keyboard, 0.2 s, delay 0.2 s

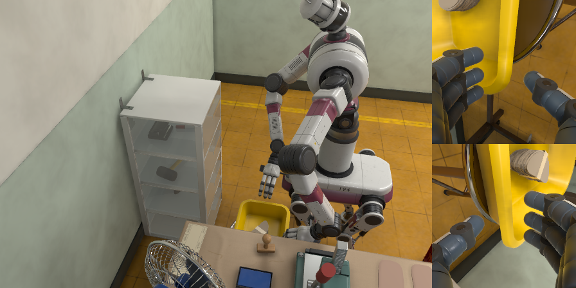R 211 1333 1265, -29 63 -72, -15 -77 -62, 42, tips 0 -30 145, 23 29 147, 0 29 147, -23 29 146. L 283 1319 962, -51 83 20, 81 55 -20, 42, tips 0 30 145, 23 -29 147, 0 -29 147, -23 -29 146. Camera 1882, -1 63 78, 100 2 0

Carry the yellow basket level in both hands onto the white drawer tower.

R> a5 f10 s11 k1 x11 thumb 0 1 0 index 0 -2 0 middle 0 -2 0 ring 0 -2 0 L> a8 f16 w2 x14 thumb 0 -2 0 index 0 2 0 middle 0 3 0 ring 0 2 0
